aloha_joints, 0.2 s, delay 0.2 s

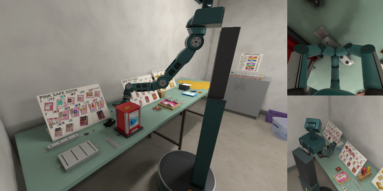R joints -23 29 55 39 -74 100, 489 250 17, 0 0 -100, 9 -100 0, 4, tips 0 -11 135, 9 5 135, -9 5 135. Torso joints 757. Base. Camera -67 1010 559, 44 -83 -35, -88 -47 1
[-0.408, 0.503, 0.967, 0.688, -1.292, 1.750, 0.03, 0.000, -0.011, 0.135, 0.009, 0.005, 0.135, -0.009, 0.005, 0.135, 0.757, 0.000, 0.000, 0.000]

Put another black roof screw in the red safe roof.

[-0.402, 0.484, 1.229, 0.661, -1.476, 1.927, 0.00, 0.000, -0.005, 0.132, 0.001, 0.001, 0.129, -0.001, 0.001, 0.129, 0.757, 0.000, 0.000, 0.000]
